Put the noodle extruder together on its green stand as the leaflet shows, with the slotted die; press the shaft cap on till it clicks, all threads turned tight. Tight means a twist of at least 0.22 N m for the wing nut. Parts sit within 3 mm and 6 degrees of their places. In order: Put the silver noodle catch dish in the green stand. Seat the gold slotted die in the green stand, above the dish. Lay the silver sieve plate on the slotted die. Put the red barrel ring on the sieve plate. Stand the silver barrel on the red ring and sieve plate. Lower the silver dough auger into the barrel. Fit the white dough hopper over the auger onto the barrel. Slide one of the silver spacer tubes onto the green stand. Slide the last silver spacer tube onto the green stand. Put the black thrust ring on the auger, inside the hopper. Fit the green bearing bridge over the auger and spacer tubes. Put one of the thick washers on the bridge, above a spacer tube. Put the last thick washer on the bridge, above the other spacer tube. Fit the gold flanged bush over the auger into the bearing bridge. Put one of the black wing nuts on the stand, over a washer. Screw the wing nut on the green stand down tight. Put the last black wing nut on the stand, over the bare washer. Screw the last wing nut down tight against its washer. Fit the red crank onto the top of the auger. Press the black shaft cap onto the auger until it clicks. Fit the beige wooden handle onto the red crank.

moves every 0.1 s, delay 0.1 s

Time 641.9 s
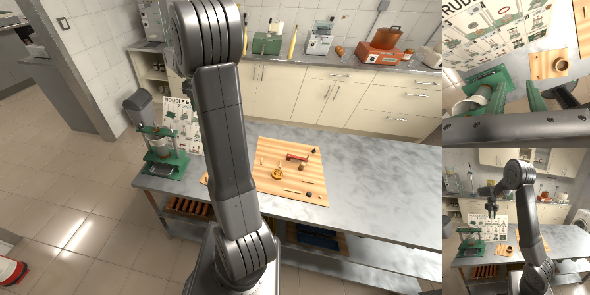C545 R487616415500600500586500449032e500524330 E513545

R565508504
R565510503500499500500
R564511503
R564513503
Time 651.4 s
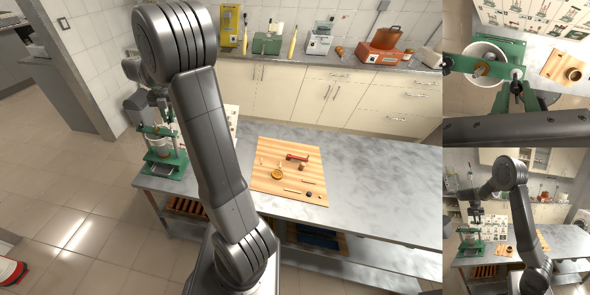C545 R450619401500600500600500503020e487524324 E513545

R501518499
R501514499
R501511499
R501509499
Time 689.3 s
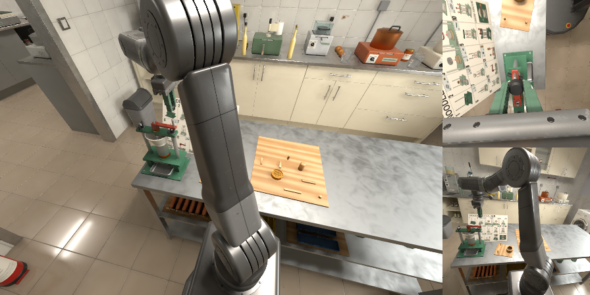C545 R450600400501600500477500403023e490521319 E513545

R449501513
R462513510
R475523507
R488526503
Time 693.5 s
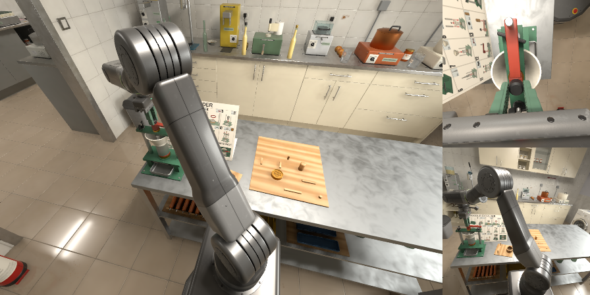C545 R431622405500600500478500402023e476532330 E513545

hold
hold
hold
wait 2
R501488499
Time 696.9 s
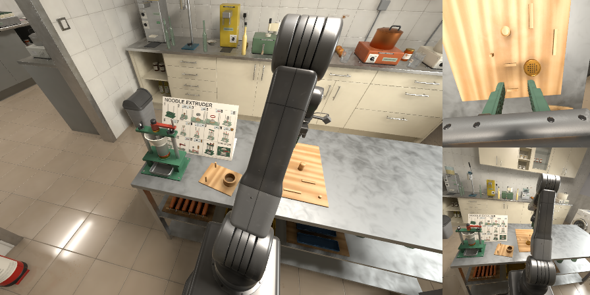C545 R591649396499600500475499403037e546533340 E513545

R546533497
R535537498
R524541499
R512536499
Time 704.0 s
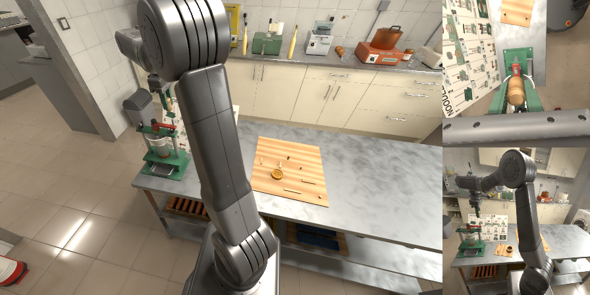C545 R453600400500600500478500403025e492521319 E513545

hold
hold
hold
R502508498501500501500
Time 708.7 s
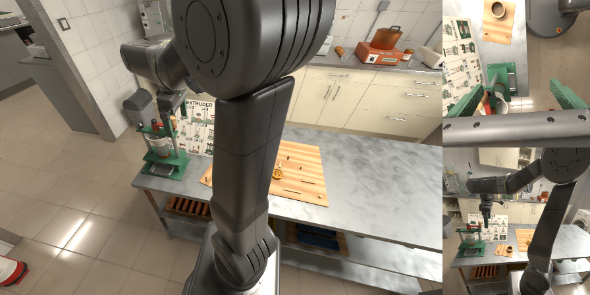C545 R467600371497600501478501403110e510512293 E513545

hold
hold
hold
hold
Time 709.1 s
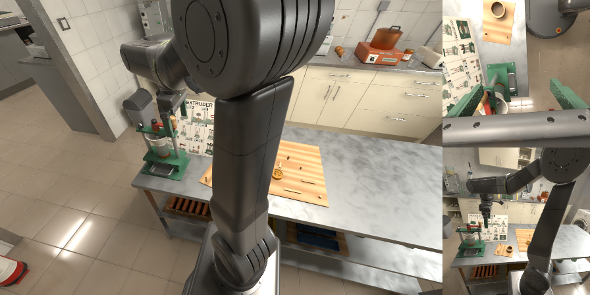C545 R467600371497600501478500403110e510512293 E513545

hold
hold
hold
hold
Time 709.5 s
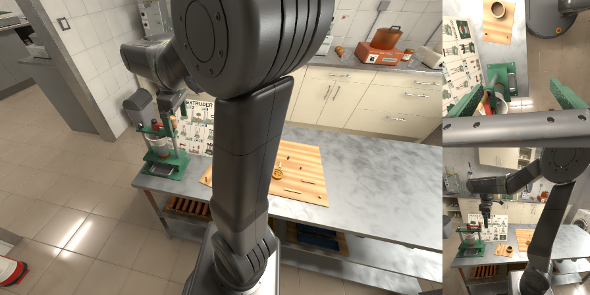C545 R467600371497600501478500403110e510512293 E513545

done
